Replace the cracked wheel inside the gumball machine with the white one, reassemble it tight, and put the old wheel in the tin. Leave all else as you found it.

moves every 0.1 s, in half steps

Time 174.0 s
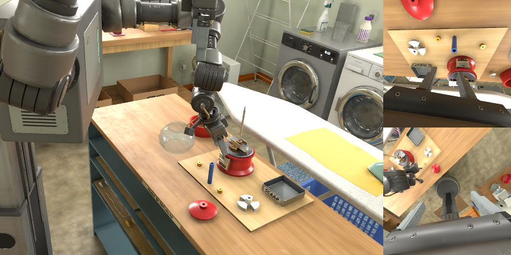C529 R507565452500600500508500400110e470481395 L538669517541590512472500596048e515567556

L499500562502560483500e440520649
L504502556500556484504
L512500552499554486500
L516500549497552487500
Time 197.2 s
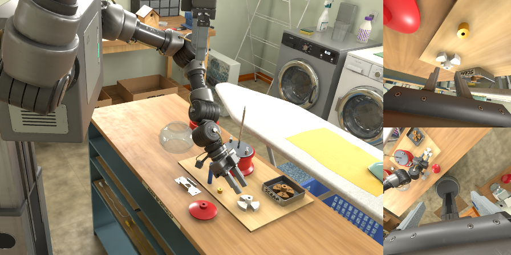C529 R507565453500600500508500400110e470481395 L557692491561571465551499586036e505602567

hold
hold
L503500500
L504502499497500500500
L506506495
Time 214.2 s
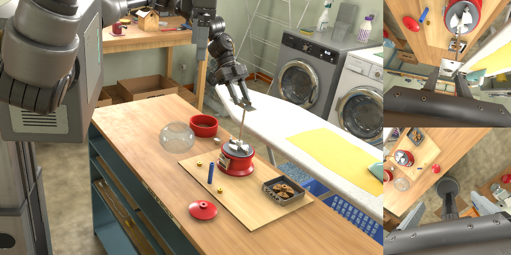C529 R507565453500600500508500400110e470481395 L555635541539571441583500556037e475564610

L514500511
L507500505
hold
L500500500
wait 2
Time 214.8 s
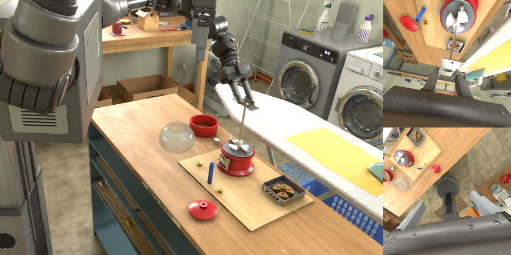C529 R507565453500600500508500400110e470481395 L557636542539571441583500556037e476564610

hold
hold
L501516502
L504536505
L504560502e514526491
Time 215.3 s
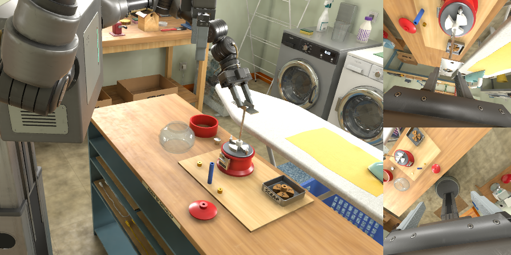C529 R507565453500600500508500400110e470481395 L558641543539571441583500556037e477566609

L503578500e518532488
L501586502
L498588501
L497582500500500497500
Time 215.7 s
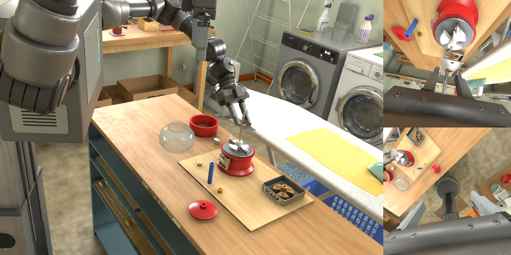C529 R507565453500600500508500400110e470481395 L558659543539571441583500556037e481575606

L499572498
L500558500
L500546500
L500530500
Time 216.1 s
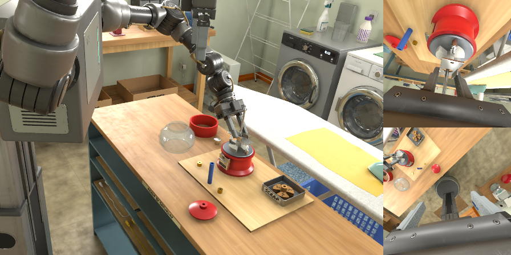C529 R507565453500600500508500400110e470481395 L558672543540570441583500556037e483583604

L500516500
L498506501
hold
hold
hold
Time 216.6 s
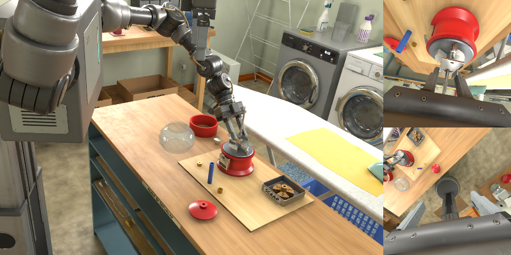C529 R507565453500600500508500400110e470481395 L558673543540570441583500556037e483585603

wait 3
L500502500
L500504500500498503500
L502508499
L502510499
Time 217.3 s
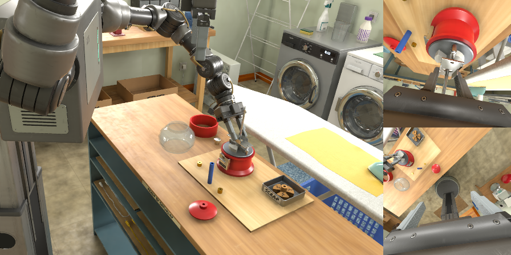C529 R507565453500600500508500400110e470481395 L558674543539571442583501556037e483585603

L500508500
L500506500
hold
hold
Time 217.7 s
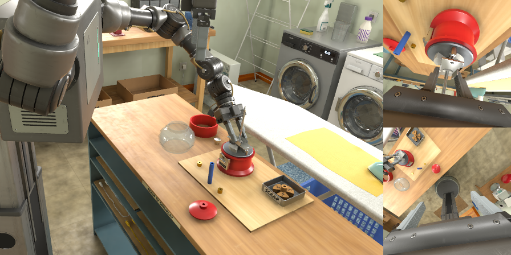C529 R507565453500600500508500400110e470481395 L558675543539571441583501556037e484586602

hold
L500504500
L500508500
L500512500
L499510498
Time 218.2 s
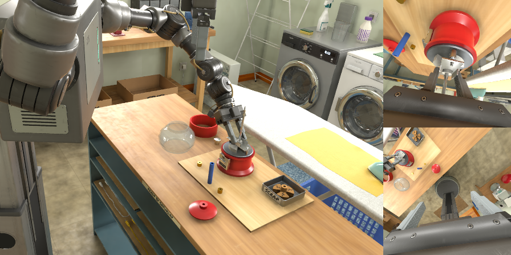C529 R507565453500600500508500400110e470481395 L558677543539571441583501556037e484587602

L500506500
hold
hold
hold
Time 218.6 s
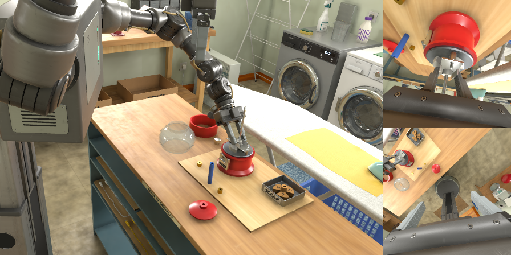C529 R507565453500600500508500400110e470481395 L558678543539571441583501556037e484588602

L500500500500500500518
hold
hold
hold
L499500498
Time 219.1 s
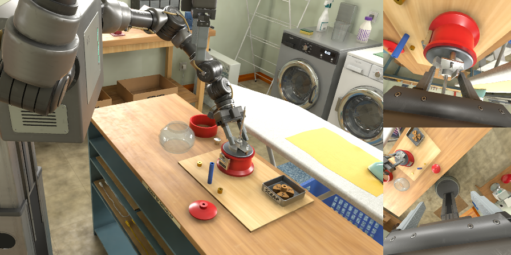C529 R507565453500600500508500400110e470481395 L558678543539571441583501556055e484588602

hold
hold
hold
L498498501
L498496504
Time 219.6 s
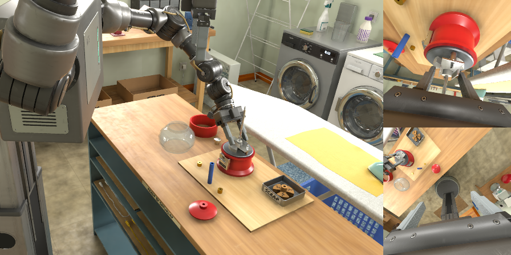C529 R507565453500600500508500400110e470481395 L558678543539571441583501556055e484588602

L495492507
L493488508
L492484512
L489480514
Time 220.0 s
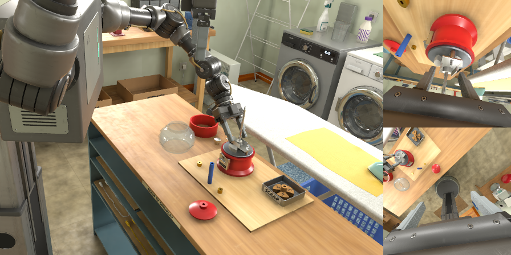C529 R507565453500600500508500400110e470481395 L556675545540571442583501557055e482586604

L486478514502496499500
L482478510503492500500
L475480497505478503500
L469482481506464508496
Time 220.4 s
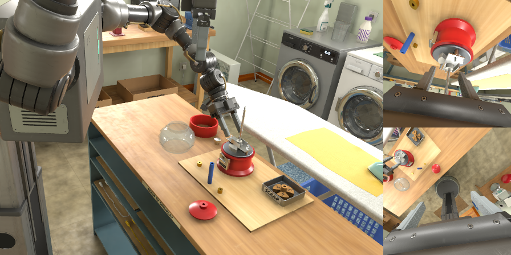C529 R507565453500600500508500400110e470481395 L552671546545573449575500566055e477583608

L462484466509452511500e495482507
L458484457510442512494
L458486452510438515500
L461488449508438516497
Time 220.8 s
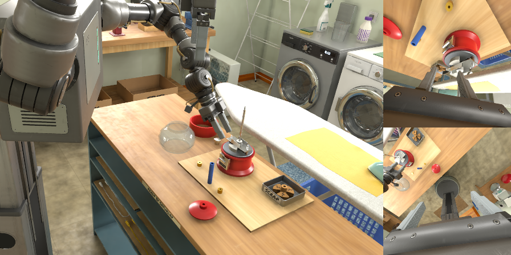C529 R507565453500600500508500400110e470481396 L543667537553581475541501591046e480580606

L467492450507440515500e584498426
L475494453506444513500e589512410
L478496451504446515497e595518392
L480498447503446516500
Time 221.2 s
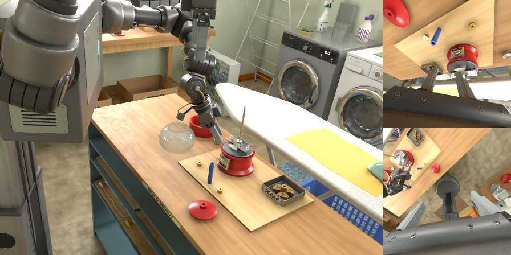C529 R507565453500600500508500400110e470481396 L537666526550586498502501600043e498582589

L482498443501442517497e599470345
L483498441500438518500e584440337
L482502440498434517497e565436342
L485508443495434517500e543444362
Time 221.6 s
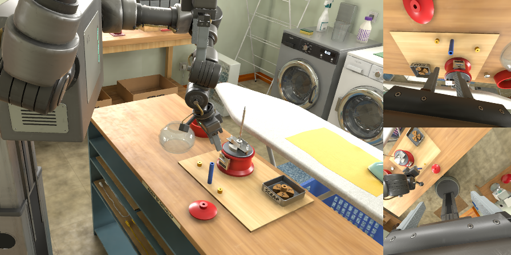C529 R507565452500600500508500400110e470481396 L533666513536592516458501591037e515572557

L489516452493434516500e524462393
L497526461490434516500e512488426
L503536469489434514496e507508451
L509548480486434511500e503530475
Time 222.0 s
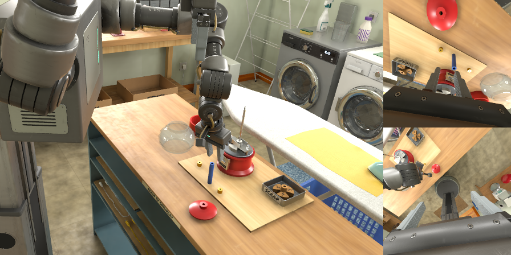C529 R507565453500600500508500400110e470481395 L533673505516596522420500560033e518569539

Re500500500 L516554485485434510500
L518558490484438508500
L521560494484438505500
L517562496483442504500
